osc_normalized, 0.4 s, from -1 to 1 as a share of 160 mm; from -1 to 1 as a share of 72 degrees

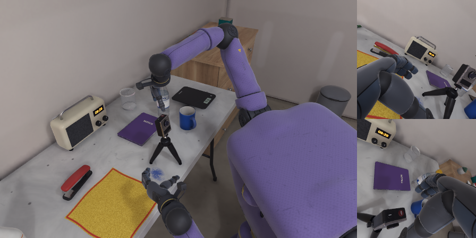R 451 -414 279, -15 13 -98, 2 -99 -14, 83, tips 17 -11 104, 26 92 107, 7 92 107. L 498 -186 137, -45 -84 -30, -88 47 1, 83, tips 17 11 104, 26 -92 107, 7 -92 107. Camera 591 376 812, -21 -77 -61, -97 26 0

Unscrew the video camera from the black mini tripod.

[0.032, -0.007, -0.070, -0.045, 0.042, -0.309, -1.00, 0.000, 0.000, 0.000, 0.000, 0.000, 0.000, 0.000, 0.000, 0.000, 0.008, -0.397, -0.022, 0.000, 0.000, 0.000, -1.00, 0.000, 0.000, 0.000, 0.000, 0.000, 0.000, 0.000, 0.000, 0.000]
